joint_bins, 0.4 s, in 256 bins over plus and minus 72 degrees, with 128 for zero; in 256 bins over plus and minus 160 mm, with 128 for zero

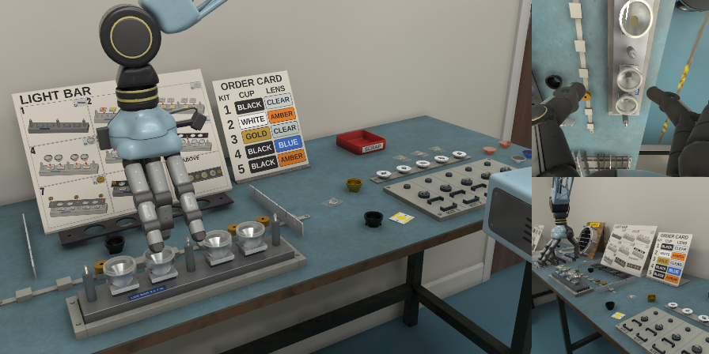R joints -22 56 54 90 -49 60 -99, 473 607 939, -2 0 -100, -99 -15 2, 90, tips 0 -63 176, 30 124 157, 0 50 178, -30 125 157. Torso joints 523. Base. Camera -289 663 1308, 88 -28 -39, -32 -95 -4

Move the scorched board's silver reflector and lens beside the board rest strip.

125 130 125 131 125 122 133 116 128 136 128 128 128 128 128 126 128 128 128 128 128 128 128 128
